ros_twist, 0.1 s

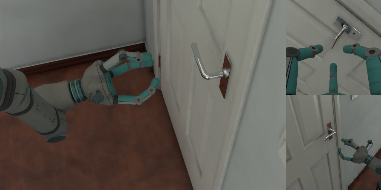R 615 -52 1008, 70 -70 17, 6 -18 -98, 59, tips 0 -41 177, 34 19 177, -33 19 177. Camera 23 -437 1918, 46 32 -83, 52 -85 -4

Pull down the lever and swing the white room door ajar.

twist: {linear: {x: 0.017, y: -0.025, z: -0.003}, angular: {x: 0.00, y: 0.00, z: 0.00}}
gripper: {position: 0.066}
thumb: {thumb_x: 0.000, thumb_y: 0.000, thumb_z: 0.000}
index: {index_x: 0.000, index_y: 0.000, index_z: 0.000}
middle: {middle_x: 0.000, middle_y: 0.000, middle_z: 0.000}
